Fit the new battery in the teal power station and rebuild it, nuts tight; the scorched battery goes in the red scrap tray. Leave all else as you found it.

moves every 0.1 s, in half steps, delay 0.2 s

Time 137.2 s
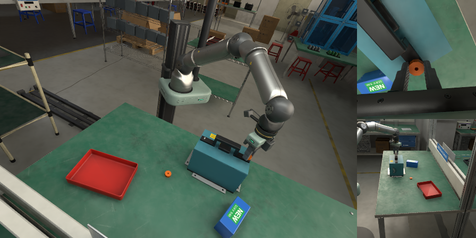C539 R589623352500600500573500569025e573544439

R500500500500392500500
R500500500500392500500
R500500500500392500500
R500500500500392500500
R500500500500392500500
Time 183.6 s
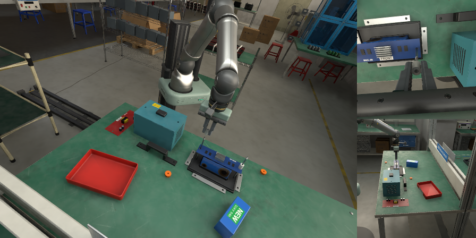C539 R548616372500600500410500544015e547518454

R556560534
R558570535
R558572535
R556574534
R556574534498498500500
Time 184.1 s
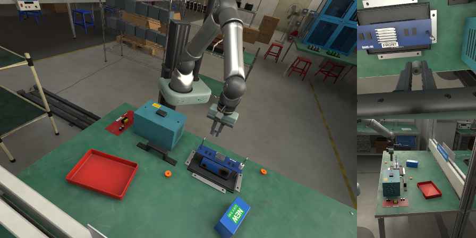C539 R561626380500600500410500544015e552519456

R557572532
R553572532
R542574525
R529570516
R514560509
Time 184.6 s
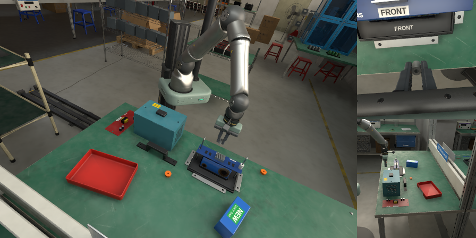C539 R578649391500600499410500544015e564527452

R504546503
R500530500
R500518500
R500508500
R500502500500500500515
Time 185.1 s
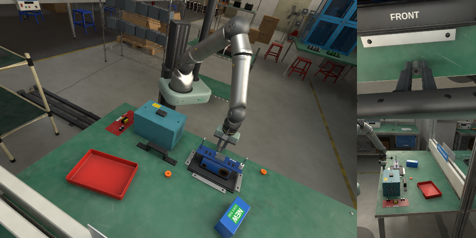C539 R581662392500600499410500544015e567532446

hold
hold
hold
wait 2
R500484500
R500464500
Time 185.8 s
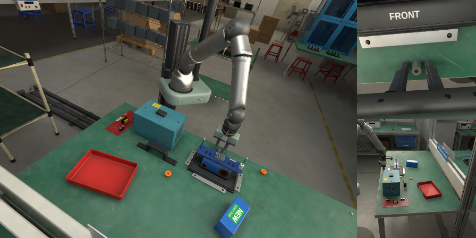C539 R581663392500600499410500544030e567533446

R500440498
R501422494
R501412484
R503410474
R509416459
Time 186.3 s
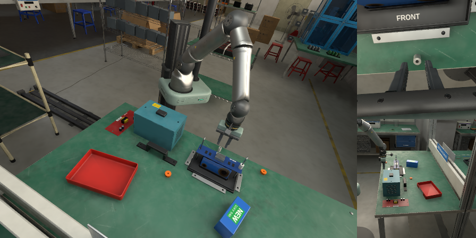C539 R581648391500600499410501544030e563525454

R512424445
R512438431
R514450423
R516460415e517538457
R516470413
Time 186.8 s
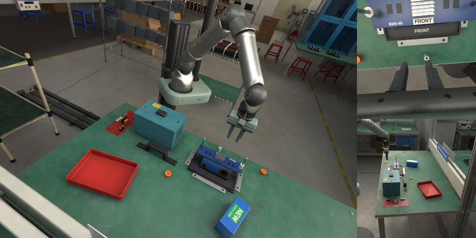C539 R584627377500600499410500544030e562525452

R517480418
R514486425500500500500
R512492445
R507498467
R503498486
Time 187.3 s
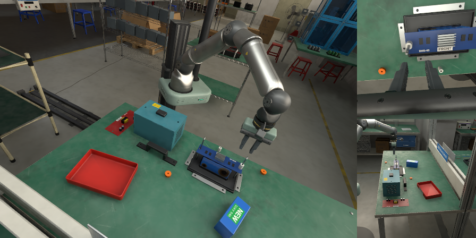C539 R588620356500600500410500544030e565537440

hold
R502500500
hold
R500504500
R500516500
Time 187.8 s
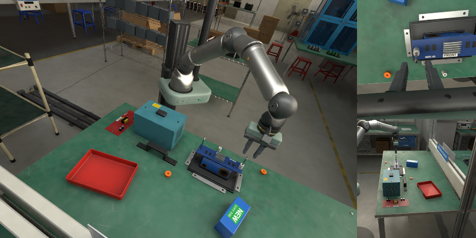C539 R589620352500600500410500544030e565540437

R500532498
R500552498
R500566500
R500566500
R500554500
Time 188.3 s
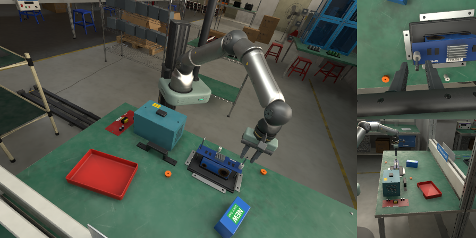C539 R589631352500600500410500544030e567544435

R498538500
R498522500
R500512500
hold
hold
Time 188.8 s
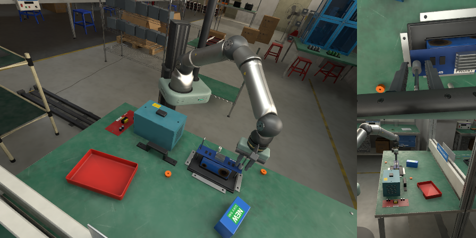C539 R589640352500600500410500544030e568547433

R500498500500500500470
hold
hold
hold
R500498500
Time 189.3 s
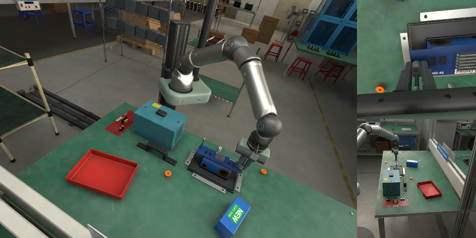C539 R589640352500600500410500544015e568547433

R500484500
R500468500
R500466500
R500472500
R500484500
R500494500
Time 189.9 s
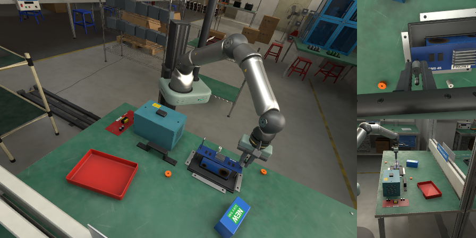C539 R589635352500600500410500544015e567545434

hold
hold
R500482500
R500462500
R500444500
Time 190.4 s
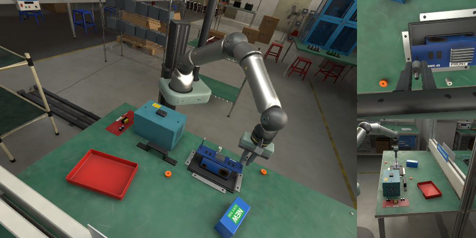C539 R589631352500600500410500544015e566544434

R500436500
R500440502
R501456506
R503490523
R507526542
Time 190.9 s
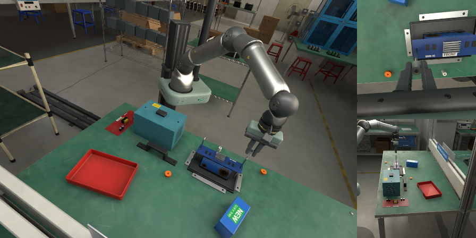C539 R589617352500600500410500544015e565540437

R511554555
R509572563
R510578568
R511578566
R511578564
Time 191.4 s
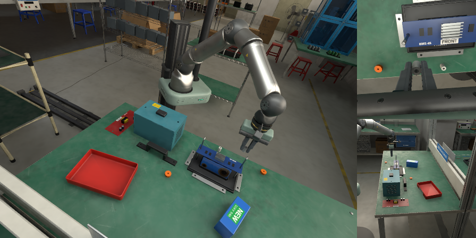C539 R591631368500600500410500544015e567533445

R511580564
R508582557
R507582546
R504570529
R503554515
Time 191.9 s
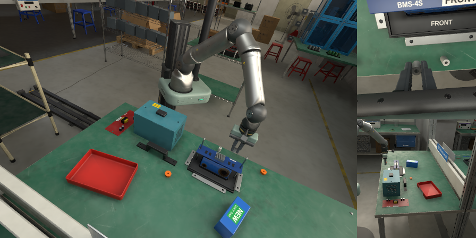C539 R594654384500600500410500544015e572535447

R501536504
R500520500
R500508498
R500502500500500500515
hold
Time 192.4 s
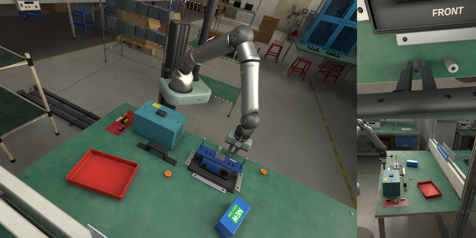C539 R594663386500600500410500544015e574539445

hold
hold
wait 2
R500482498e502492511
R500464498
R500446500
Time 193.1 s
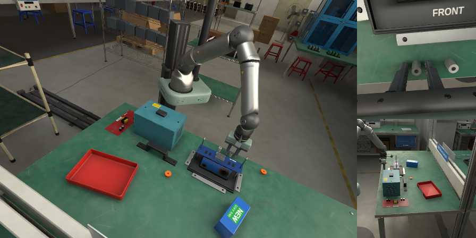C539 R594663386500600500410500544030e574539445

R496438499
R482436486
R467440471500502500525
R452446455
R444450447
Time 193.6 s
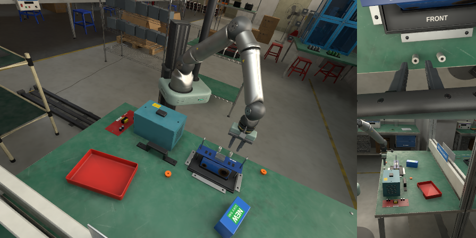C539 R590645382500600500410500544041e569531450

R438452444
R438454444
R442458447
R448462454
R464472468
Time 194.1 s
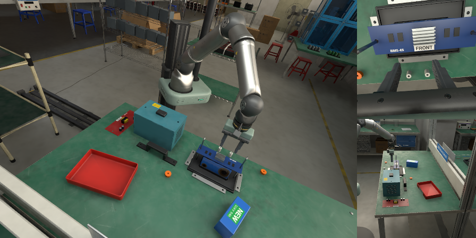C539 R574632367500600500410500545055e560530445

R478484479
R490494490
hold
hold
hold
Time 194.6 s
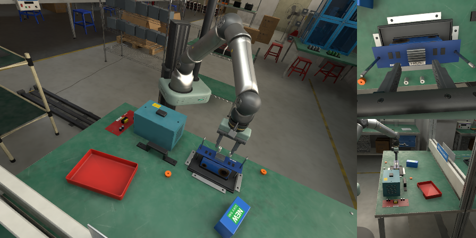C539 R568628362500600500410500544055e557530443

R502518500
R502536500
R500550500
R500554502
R500544500
R500528500
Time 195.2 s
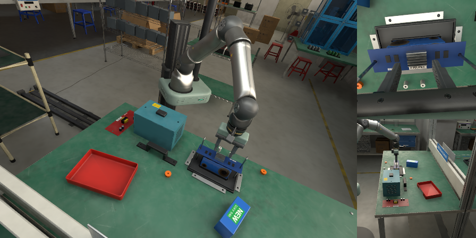C539 R568635362500600500410500544055e558533441

R500512500
hold
hold
R500500500500500500460
R500500500500500500460
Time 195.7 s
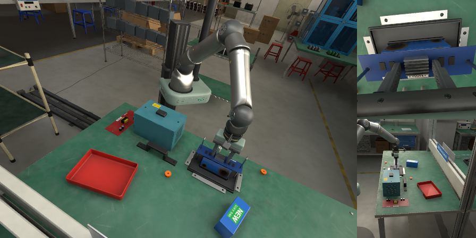C539 R568642362500600500410500544055e559535438

R500500500500500500461
hold
R500498500
R500484500
R500468500
R500464500
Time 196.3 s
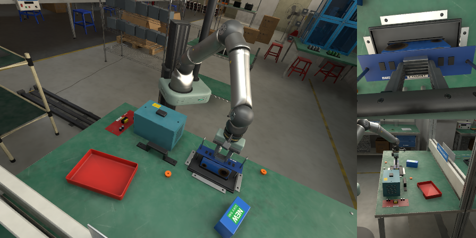C539 R568640362500600500410500544039e559535439

R500470500
R500482500
hold
hold
hold
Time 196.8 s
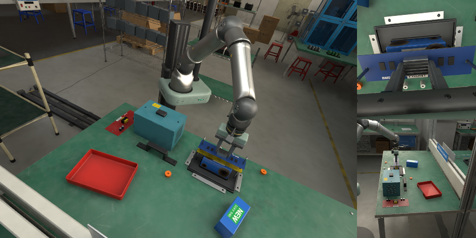C539 R568634362500600500410500544039e558532441

R500482500
R500460500
R500440500
R500432500
R500432500
R494442499502498500500
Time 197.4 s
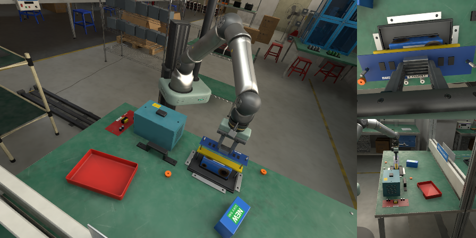C539 R568624362500600500410500544039e556528445

R477468485502490500500
R455500472500482500500
R436528462500474500500
R426544456500470500500
R420554452498468500500
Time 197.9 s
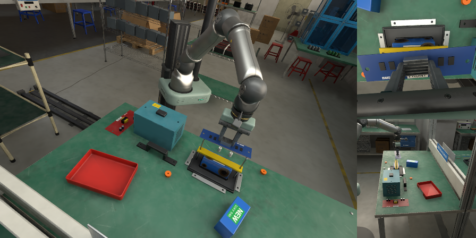C539 R562616358500600500406500535039e551529441

R420554452498468500500
R420552454500468500500
R420552452500468500500
R420554452498468500500
R422556455498470500500
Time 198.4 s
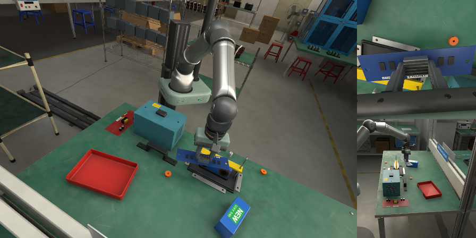C539 R542629346500600500400500508039e543538430

R426560456500470500500
R429564458500472500500
R438574462498476500500
R449578469498480500500
R469570481498486500500
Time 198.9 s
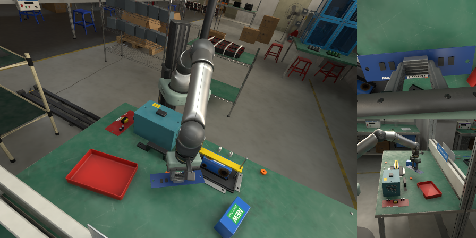C539 R520645333500600501402500478039e529555417

R485556493
R496536499e506522491
R498522500
R502508500
R500502500500498500516
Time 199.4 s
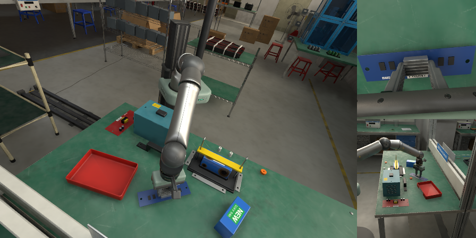C539 R513663328501600500405501468039e525569410

hold
R500502500
hold
hold
hold
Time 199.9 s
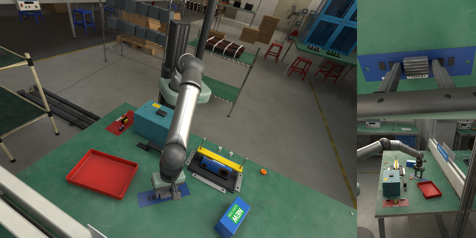C539 R513664328500600499406500467055e525569410

R500480500
R502460500
R502446502
R507438504500498500500
R529440516502488500500
R555448532502478500493
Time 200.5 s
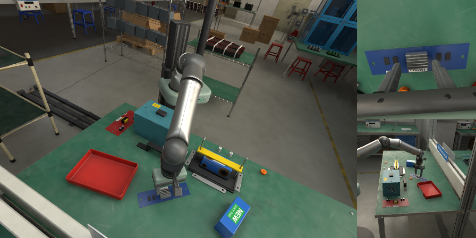C539 R513656328501600499406500467055e525565412

R573458544500472500500
R582464548500468500500
R586466549500466500500
R583468550502466500500
R583466550502466500500
